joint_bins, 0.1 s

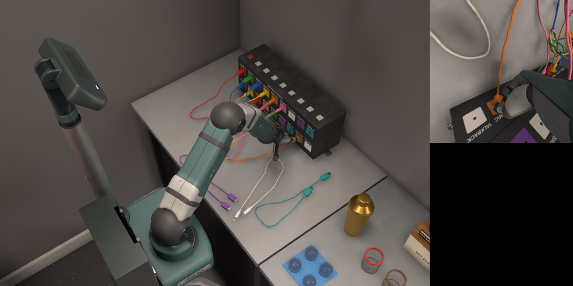R joints -21 52 97 -14 -104, 695 204 55, 83 -31 -46, -1 83 -56, 1, tips 17 36 124, 16 60 126, 7 45 62. Torso joints 697. Base. Camera -115 -640 1497, 29 55 -78, 84 -53 -6

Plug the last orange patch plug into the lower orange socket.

128 128 128 128 128 6 128 124 129 128 132 129 128 128 128 128 128 128 128
